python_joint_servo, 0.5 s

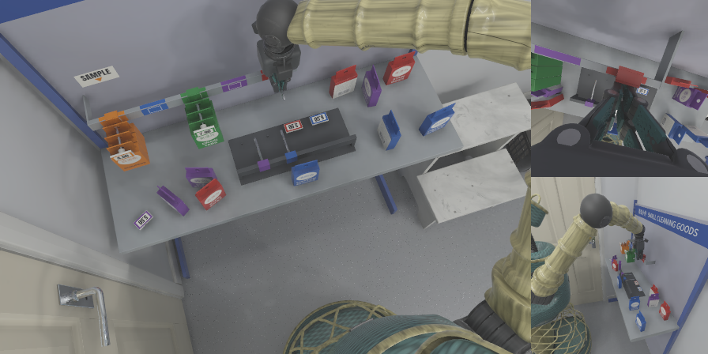R joints 146 17 36 96 139 61 52, 765 -78 263, 13 -2 -99, -15 -99 -1, 4. Torso joints 506. Camera 257 143 1115, 33 -10 -94, -43 -90 -5
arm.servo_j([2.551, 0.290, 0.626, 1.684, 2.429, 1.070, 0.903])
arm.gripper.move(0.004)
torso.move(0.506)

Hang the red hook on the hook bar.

arm.servo_j([2.540, 0.288, 0.620, 1.697, 2.417, 1.047, 0.914])
arm.gripper.move(0.000)
